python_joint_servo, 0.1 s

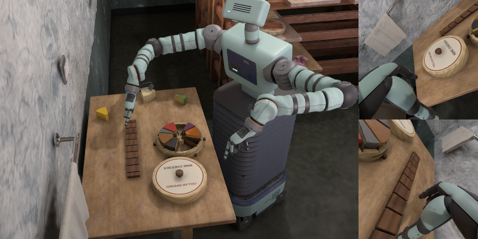R joints 78 54 -56 86 86 -68 22, 657 -166 97, 14 -14 -98, 74 67 1, 54, tips 12 -6 104, 12 85 105, 5 36 62. L joints 82 103 -64 112 108 -63 43, 521 369 196, 0 0 -100, -98 18 0, 55, tips 13 6 104, 13 -85 105, 6 -37 62. Torso joints 174. Base. Camera 1239 998 1098, -47 -63 -62, -79 61 -2
right.servo_j([1.368, 0.945, -0.973, 1.496, 1.510, -1.195, 0.381])
right.gripper.move(0.054)
right.move_thumb(0.012, -0.006, 0.104)
right.move_index(0.012, 0.085, 0.105)
right.move_middle(0.005, 0.036, 0.062)
left.servo_j([1.435, 1.802, -1.112, 1.963, 1.883, -1.102, 0.743])
left.gripper.move(0.055)
left.move_thumb(0.013, 0.006, 0.104)
left.move_index(0.013, -0.085, 0.105)
left.move_middle(0.006, -0.037, 0.062)
torso.move(0.174)
base.move(0.000, 0.000, 0.000)

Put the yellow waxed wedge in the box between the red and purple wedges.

right.servo_j([1.289, 1.004, -0.877, 1.385, 1.688, -1.102, -0.285])
right.gripper.move(0.055)
right.move_thumb(0.012, -0.007, 0.104)
right.move_index(0.013, 0.085, 0.105)
right.move_middle(0.005, 0.037, 0.062)
left.servo_j([1.435, 1.801, -1.112, 1.963, 1.883, -1.104, 0.744])
left.move_thumb(0.013, 0.007, 0.105)
left.move_middle(0.006, -0.037, 0.061)
